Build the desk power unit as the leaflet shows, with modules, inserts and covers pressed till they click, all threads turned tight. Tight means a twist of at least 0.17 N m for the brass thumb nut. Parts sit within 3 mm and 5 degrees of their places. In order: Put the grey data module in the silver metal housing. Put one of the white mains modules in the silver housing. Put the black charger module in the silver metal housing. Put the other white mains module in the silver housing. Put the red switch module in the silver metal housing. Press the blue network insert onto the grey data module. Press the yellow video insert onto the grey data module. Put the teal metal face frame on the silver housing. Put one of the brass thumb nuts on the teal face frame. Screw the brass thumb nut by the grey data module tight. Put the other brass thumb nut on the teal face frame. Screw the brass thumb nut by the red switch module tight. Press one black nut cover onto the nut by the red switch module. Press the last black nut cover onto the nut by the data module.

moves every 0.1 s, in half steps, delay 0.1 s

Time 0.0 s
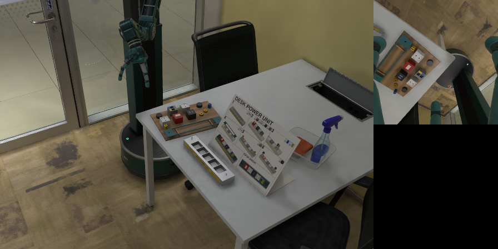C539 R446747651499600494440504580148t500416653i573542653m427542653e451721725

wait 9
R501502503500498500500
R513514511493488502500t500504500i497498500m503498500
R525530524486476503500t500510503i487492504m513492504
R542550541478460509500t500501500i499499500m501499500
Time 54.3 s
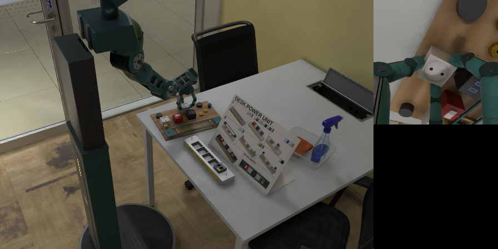C539 R504819698500600500540500408047t500471652i529517653m470517653e476747627

Rt500520491i470483483m529483484
Rt500517492i471483484
hold
Rt500515493
hold
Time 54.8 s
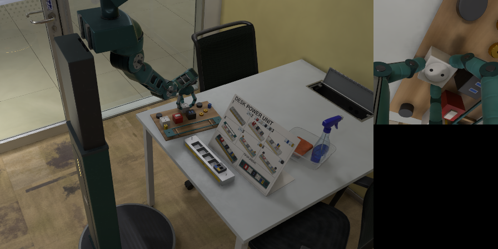C539 R503820698500600500540500408043t500475650i527516652m472516652e476747627

hold
R500496500
R500490500
R500480500
R500468500
R500456500
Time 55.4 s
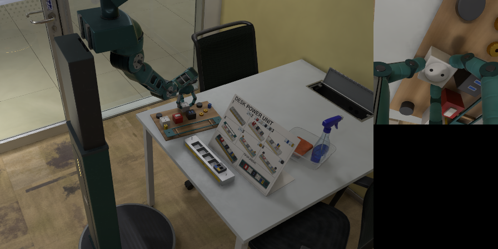C539 R504817698500600500540500408043t500475650i527516652m472516652e475747627

R500450500
R500456500
R500466500i471485484m529485485
R500482500i471485484m529485485
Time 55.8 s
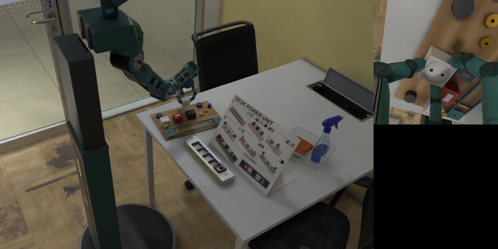C539 R504808698500600500540500408043t500475650i527516652m472516652e475748626

Ri471485484m529485485
Ri471485484m529485485
Ri470485484m529485485
R500498498i470485484m529485485
R500490498i470485484m529485485e500492500
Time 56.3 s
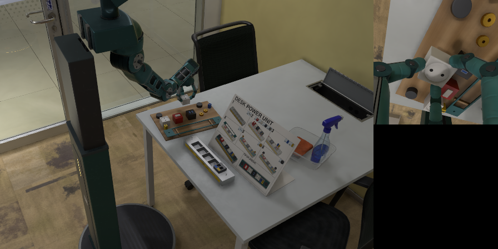C539 R504806698500600500540500408043t500475650i527516652m472516652e475748626

R500478500i470485484m529485485e500478500
R500462502i470485484m529485485e500464500
R500450500i470486484m530486485e500458500
R500446500t500515494i470486484m530486485e500456500
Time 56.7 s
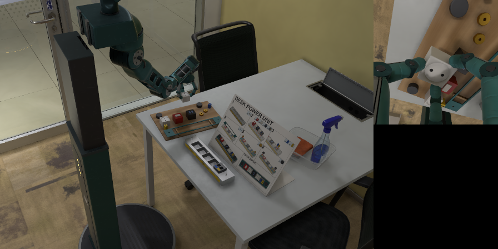C539 R504800698500600500540500408043t500475650i527516652m472516652e475744626

R500454498i470486484m530486485e500458500
R500458500i470486484m530486485e500458500
R500460500i470486484m530486485e500458500
R500460500i470486484m530486485e500458500
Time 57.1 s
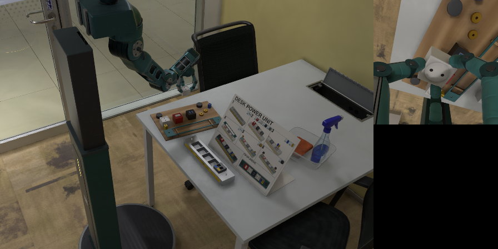C539 R504790698500600500540500408043t500475650i527516652m472516652e475735626

R500460500i470486484m530486485e500458500
R500462500i470486484m530486485e500458500
R500470500i470486484m530486485e500460500
Ri470486484m530486485e500476500
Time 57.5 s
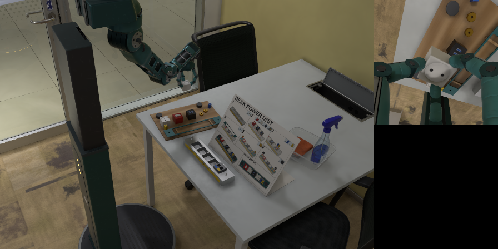C539 R504781698500600500540500408043t500475650i527516652m472516652e475726626

Ri470486484m530486485
Ri470487484m530487485
Ri469487484m530487485
Ri469487484m530487485
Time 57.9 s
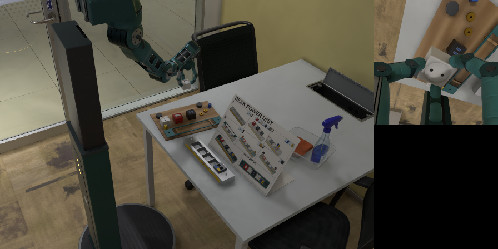C539 R504781698500600500540500408043t500475650i527516652m472516652e475723626

R501500496i469487484m530487485
R504502478507498497500i469487484m530487485
R507508452514496492500i469487484m530487485
R512514419521492486500i469487484m530487485
R513514392524490480500i469487484m530487485
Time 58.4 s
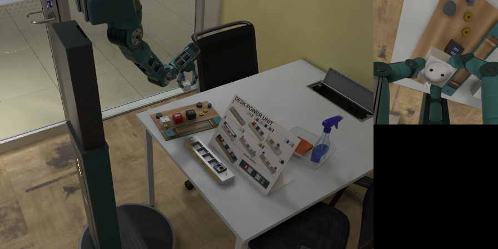C539 R505782693503600505542503409043t500475650i527516652m472516652e473728620

R513514378525490478500i469487484m531487485
R513514378519490477500i469487484m531487485
R515516381508492481500t500514494i469487484m531487485
R517518381498492489500i469487484m531487485
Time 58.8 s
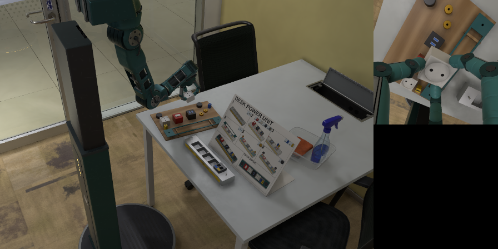C539 R508784670517596523549512414043t500475650i527516652m472516652e461740595

R518518383488490498500i469487484m531487485
R518518383481490504500i469487484m531487485
R521518382475490512500i469487484m531487485
R525518383475492514500i469487484m531487485
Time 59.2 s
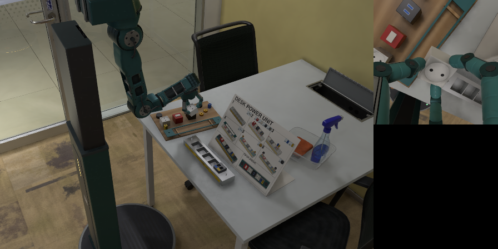C539 R512788645519596519555505417043t500475650i527516652m472516652e454742585

R532514386483496503500i469487484m531487485
R538512389494500489500i469487484m531487485
R546512391499504473500i469487484m531487485
R551510394500506467500i468488484m531487485
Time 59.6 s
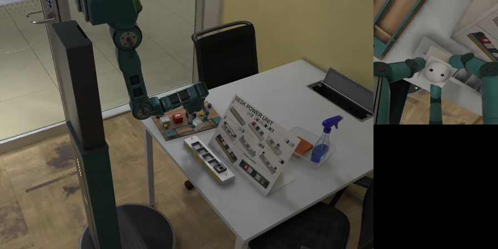C539 R518791620517598510558498419043t500475650i527516652m472516652e455742583

R555508396494508477500i468488484m531487485
R560510400489510492500i468488484m531487484
R563516404488508512500i468488483m531487484
R559522414487508526500i468488483m531487484
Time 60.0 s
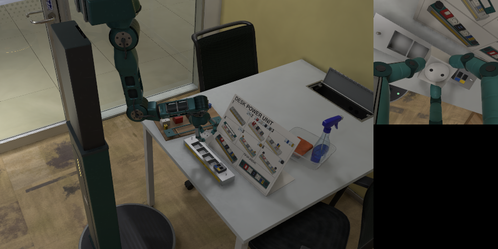C539 R529793599533594507553488416043t500475650i527516652m472516652e454742580

R545538437489506535500i468488483m531487484
R526554462495502538500i468488483m531487484
R509550483498500530500i468488483m532487484
R501536496498500520500i468488483m532487484
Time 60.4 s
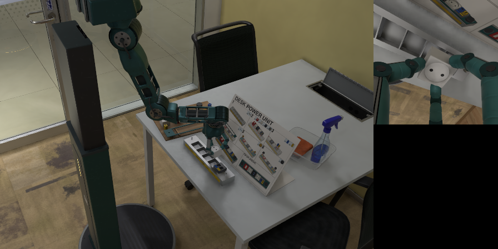C539 R538801585510599500552494415043t500475650i527516652m472516652e476737577

R498520502498500510500t500513494i468488483m532487484
Ri468488483m532487484
Ri468488483m532487484
Ri468488483m532488484
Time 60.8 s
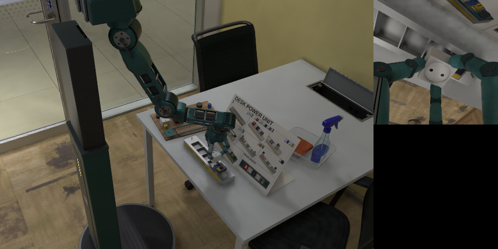C539 R538806584501600499552499415043t500475650i527516652m472516652e483734576

R500500500i468488483m532488484
R500506500i468488483m532488484
R500512502500502502500i468488483m532488484
R500518502t500513495i468488484m532488484
R500520500i468488484m532488484
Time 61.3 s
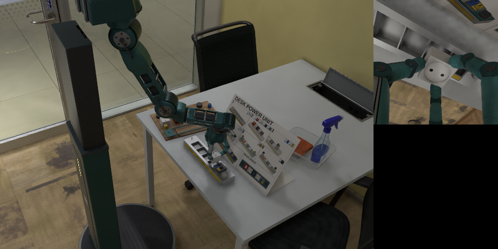C539 R538808584501600499552499415043t500475650i527516652m472516652e483733576

R500518500i468488484m532488484
R502514500i468488483m532488484
Ri468488483m532488484
Ri468488483m532488484
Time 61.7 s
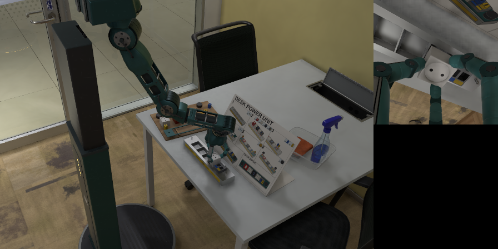C539 R538812584500600499552499414043t500474650i527516652m472516652e485733576

Ri468488483m532488484
R498500500i468488484m532488485
Ri468488484m532488485
Ri468488483m532488484
Ri468488484m532488484
R500502500i468488484m532488484
R500504500i468489483m532488484
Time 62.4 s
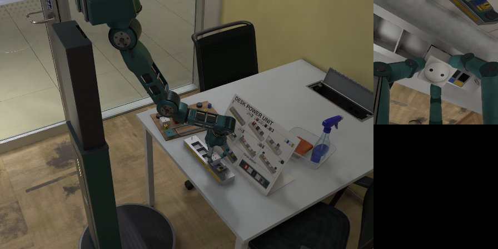C539 R538812584500600499552499414043t500474650i527516652m472516652e485733576

R500508500i468489483m532488484
R500510500i468489483m532488484
R500510500i468489484m532488484
R500510500t500512495i468489484m532488484
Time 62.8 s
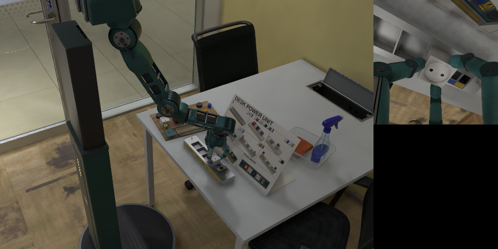C539 R538814584500600499552499414043t500474650i527515652m472516652e486732576

R500510500i468489484m532488484
R500510500i468489484m532489485
R500512500i468489484m531489485
R500512500i468489484m531489485
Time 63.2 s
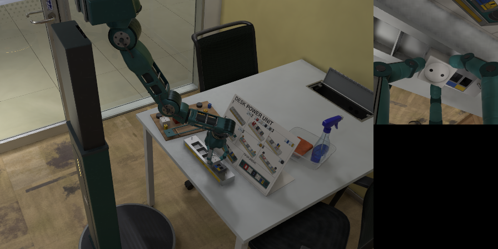C539 R538815584500600499552499414043t500474650i527515652m472516652e487732576

Ri468489484m532489485
Ri468489484m532489485
Ri467489483m531489485
Ri468489484m531489485
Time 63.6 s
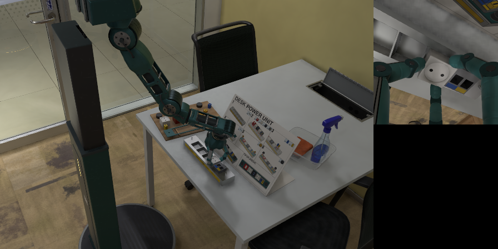C539 R538816584500600499552499414043t500474650i527515652m472516652e487731576

R500504500t500517492i462485478m538485478
R500508500t500518492i461485477m539484477
R500512500i461485476m539484477
R500514500i461485476m539484477
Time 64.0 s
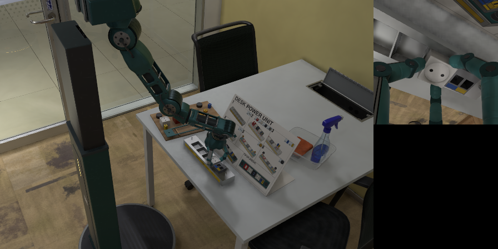C539 R538817584500600499552499414042t500475650i527515651m472516651e488731576

R500518500i461485477m537485479
R500520500i462486478m537485479
R500522500t500521489i466480479m534480480
R500524500
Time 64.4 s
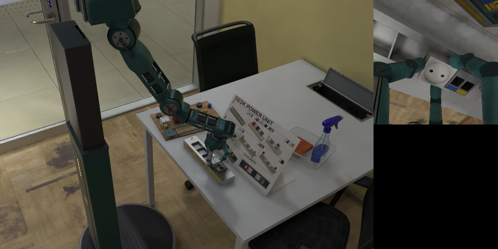C539 R538818584501600499552499414042t500475650i527515651m472516651e489730576

R500518500
hold
hold
R506502501
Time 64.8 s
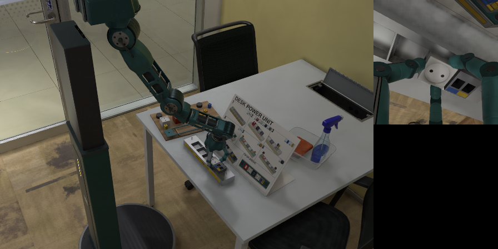C539 R538819584501600498552498414042t500475649i526515651m472516651e490730576

hold
hold
R504504499500500498500
R500500500500500500500
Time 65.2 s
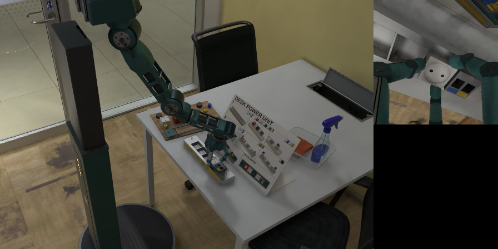C539 R538819584500600498552499414042t500475649i526515651m472516651e489730576

hold
hold
hold
R500500500
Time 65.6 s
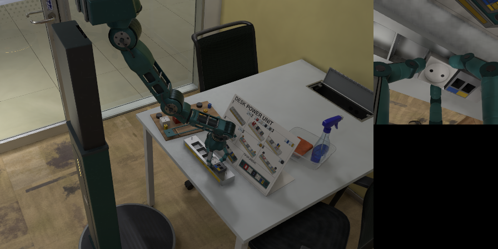C539 R538819584500600498552499414042t500475649i527515651m472516651e489731576

hold
R500500500
hold
hold
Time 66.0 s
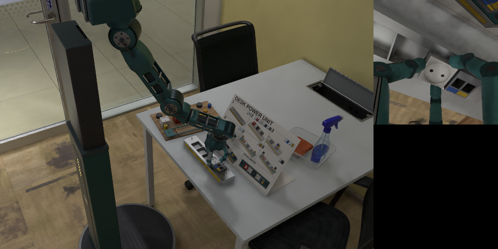C539 R538819584500600498552499414042t500475649i527515651m472516651e489731576

Rt500512495i479488491m520488491
Rt500501500i498499500m502499500
Rt500499500i501500500m499500500
Rt500499500m499500500
Rt500498500i501500500m499500500
hold
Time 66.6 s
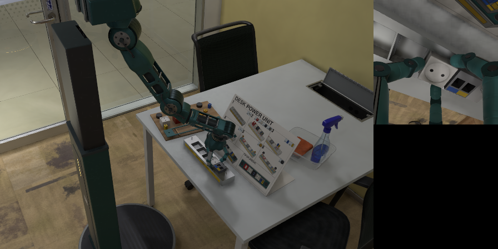C539 R538818584500600498552499414047t500473650i529517652m469518652e489731576

hold
Ri501500500
R500500500
R500498500
R500484502500500498500
R499456506503500496500m500500499
R488442518504498491500t500495500i503502500m497502499
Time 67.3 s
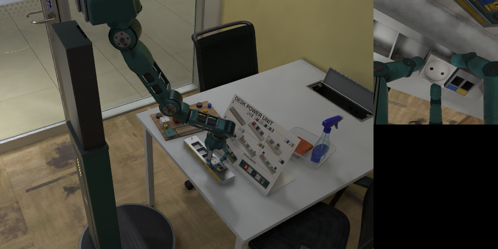C539 R538816585501600499552499414049t500472650i530517652m469518652e487731576

R470446537508496481500t500492501m497502500
R452456560515494474500t500492502i503502501
R438462580520492469500t500494502i502501501m499501501
R431466593523490476500t500496501
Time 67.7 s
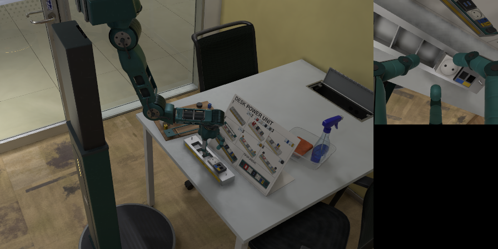C539 R532805594515599507554498416058t500464651i533519652m467519651e470739579

R430470599522488492500
R436470600519488510500
R440472600511490527500
R449478604507494528500
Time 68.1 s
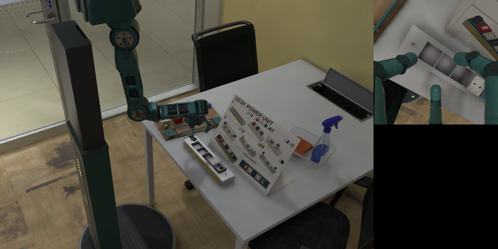C539 R517798615516596521560508420061t500461652i534519653m466520652e453742581

R465486609510500512500
R476494614515506495500
R488500616519512485500
R498504616519514483500
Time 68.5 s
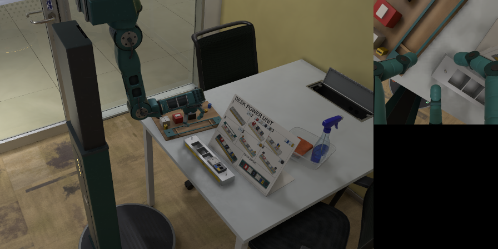C539 R510795638511595528559516421061t500461652i534519653m466520652e453742583

R506508617512516492500
R511508620499516506500
R513508623484516517500
R511512620473516521500
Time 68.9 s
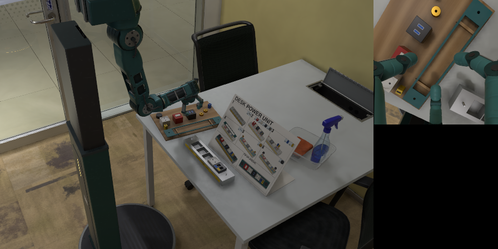C539 R511797663516594529549517415061t500461652i534519653m466520652e457741588

R507518603467514522500
R503522578468510520500
R500524543477506516500
R499520516486502510500
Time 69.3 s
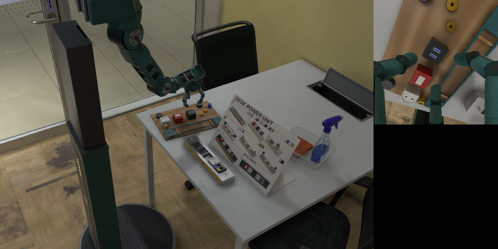C539 R512801682503600505540503408061t500461652i534519653m466520652e474731611

R500512502493500505500
hold
hold
hold
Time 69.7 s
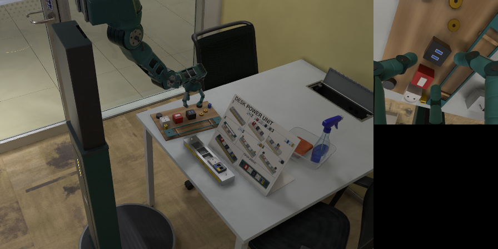C539 R512804682500600500539500408061t500461652i534519653m466520652e478726618

R500502500
R500512500e498514498
R500526500e498528498
R500532500e498536498
